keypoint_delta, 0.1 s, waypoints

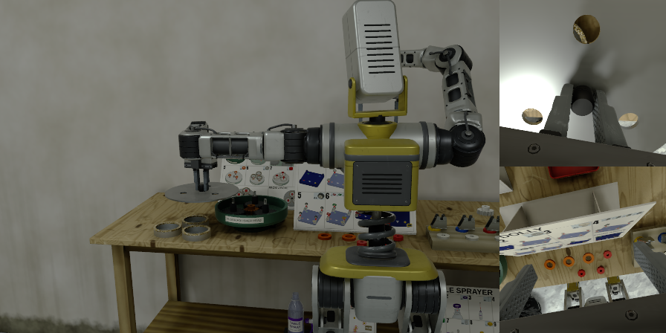R 448 213 1705, 0 100 1, 99 0 -17, 110. L -186 437 1691, 0 100 0, 93 0 -38, 23. Base. Camera 594, -1 21 98, 100 3 0

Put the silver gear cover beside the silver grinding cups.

R501500500499500498499500498 L434515496477501508519500490 B500500500
